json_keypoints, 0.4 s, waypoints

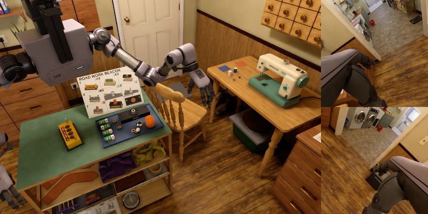R 444 -424 274, 0 0 -100, 100 0 0, 96, tips 15 -12 123, 26 105 124, 5 106 125, -11 40 66, -27 38 60. L 592 424 394, 0 0 -100, -100 0 0, 96, tips 15 12 123, 26 -105 124, 5 -106 125, -16 -106 122, -40 -102 103. Base. Camera 1153 -209 1050, -62 45 -65, 62 78 -5
{"right": {"points": [443.8, -424.5, 394.5, 385.8, -424.5, 274.5, 501.8, -424.4, 274.5], "thumb": [15.0, -12.3, 123.0], "index": [25.9, 105.4, 124.4], "middle": [5.0, 106.3, 125.3], "ring": [-11.3, 40.0, 66.0], "little": [-27.0, 37.5, 59.5]}, "left": {"points": [592.4, 424.0, 513.9, 534.4, 423.9, 393.9, 650.4, 424.0, 393.9], "thumb": [15.0, 12.0, 123.1], "index": [25.9, -105.4, 124.4], "middle": [5.0, -106.2, 125.3], "ring": [-16.1, -106.3, 121.7], "little": [-39.7, -102.0, 103.2]}, "base": [0.0, 0.0, 0.000]}

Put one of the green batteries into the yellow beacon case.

{"right": {"points": [443.7, -423.8, 394.3, 385.8, -423.9, 274.3, 501.8, -423.8, 274.3], "thumb": [15.0, -12.0, 123.1], "ring": [-11.1, 40.0, 65.9], "little": [-26.8, 37.4, 59.7]}, "left": {"points": [592.3, 424.6, 514.2, 534.3, 424.5, 394.2, 650.3, 424.5, 394.2]}, "base": [1.2, 60.5, -0.120]}
